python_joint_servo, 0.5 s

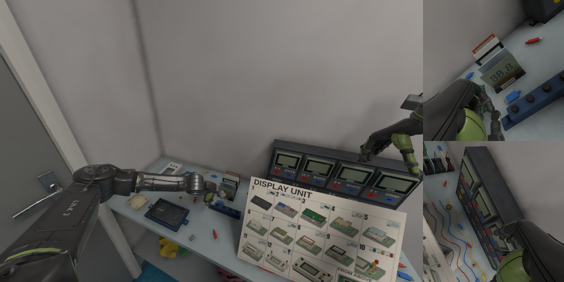R joints 106 34 -76 42 87 -98 -15, 597 -335 370, -30 -14 -94, 86 39 -33, 96, tips 15 -12 123, 21 106 124, 4 106 125, -13 107 122, -28 104 102. L joints 80 45 -103 95 44 -50 68, 560 194 44, 0 -1 -100, -100 8 0, 6, tips 18 -32 106, 18 -61 108, 6 -44 65, -10 -41 59, -22 -40 53. Torso joints 430. Base. Head 19 28. Camera 110 30 627, 83 29 -47, 33 -94 0
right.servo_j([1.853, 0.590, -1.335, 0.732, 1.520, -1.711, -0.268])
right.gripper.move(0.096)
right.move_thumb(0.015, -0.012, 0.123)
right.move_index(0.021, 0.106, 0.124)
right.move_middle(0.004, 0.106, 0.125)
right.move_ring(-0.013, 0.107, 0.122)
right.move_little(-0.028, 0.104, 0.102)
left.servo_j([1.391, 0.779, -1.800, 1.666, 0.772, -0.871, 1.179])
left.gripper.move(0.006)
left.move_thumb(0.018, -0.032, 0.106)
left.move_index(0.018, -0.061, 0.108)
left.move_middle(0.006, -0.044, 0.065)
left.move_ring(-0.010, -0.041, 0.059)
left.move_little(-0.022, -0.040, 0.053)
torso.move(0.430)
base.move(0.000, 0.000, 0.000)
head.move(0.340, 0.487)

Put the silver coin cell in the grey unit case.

right.servo_j([1.853, 0.591, -1.334, 0.734, 1.520, -1.711, -0.266])
left.servo_j([1.413, 0.822, -1.797, 1.709, 0.800, -0.877, 1.144])
left.gripper.move(0.000)
left.move_thumb(0.018, -0.033, 0.104)
left.move_index(0.019, -0.055, 0.106)
left.move_middle(0.006, -0.045, 0.064)
left.move_ring(-0.010, -0.042, 0.058)
left.move_little(-0.021, -0.041, 0.053)
